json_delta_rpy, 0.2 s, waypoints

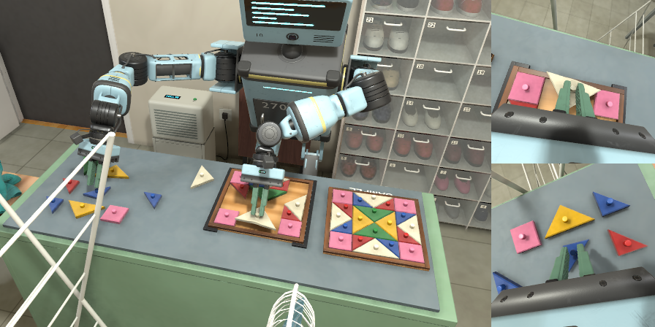R 657 -492 61, 49 -8 -87, -14 -99 1, 16. L 675 8 77, 61 1 -79, 2 -100 0, 11. Base. Camera 1488 163 858, -78 -18 -60, -24 97 1

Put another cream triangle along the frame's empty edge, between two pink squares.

{"right": {"position": {"x": 3.4, "y": 2.9, "z": -8.0}, "grip": 0.21}, "left": {"position": {"x": 0.0, "y": 0.0, "z": -4.0}, "rotation": {"roll": 0.0, "pitch": 0.0, "yaw": 3.5}, "grip": 0.09}, "base": {"forward": 0.1, "left": 0.1, "turn_left": 0.0}}
